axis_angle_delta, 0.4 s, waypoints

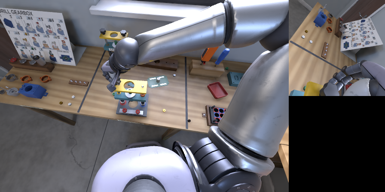R 389 89 234, -2 -1 -100, 65 76 -2, 26, tips 12 18 104, 20 57 106, 5 57 105, -8 35 48. Base. Head -6 63. Camera 113 -8 615, 45 -4 -89, -10 -99 0

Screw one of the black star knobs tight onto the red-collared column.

position: 0.0 -0.1 0.0; rotation: 0.00 0.00 -1.00 57.0; gripper: 1.1; thumb: 0.2 1.4 -0.3; index: -0.1 -0.9 -0.2; middle: 0.0 -0.4 -0.1; ring: 0.0 0.1 -0.1
base: 0.0 0.0 0.0
head: 0.1 -0.2
